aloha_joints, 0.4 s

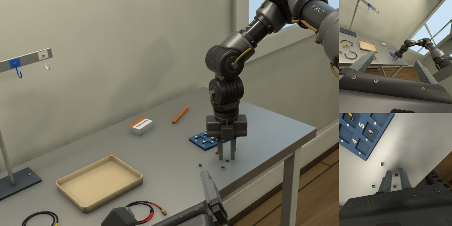R joints -44 103 10 113 -54 -5 27, 326 -557 17, 0 -1 -100, -100 -1 0, 23. L joints 45 37 -32 132 -46 1 -76, 432 30 323, 13 -99 -7, -90 -15 40, 110. Torso joints 763. Camera 371 484 684, 10 -89 -45, -99 -7 -7
[0.782, 0.641, -0.553, 2.307, -0.810, 0.022, -1.329, 1.00, -0.772, 1.796, 0.168, 1.972, -0.949, -0.085, 0.475, 0.20, 0.763]

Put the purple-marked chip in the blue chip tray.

[0.783, 0.641, -0.553, 2.307, -0.810, 0.022, -1.329, 1.00, -0.788, 1.797, 0.172, 1.962, -0.932, -0.077, 0.459, 0.20, 0.763]
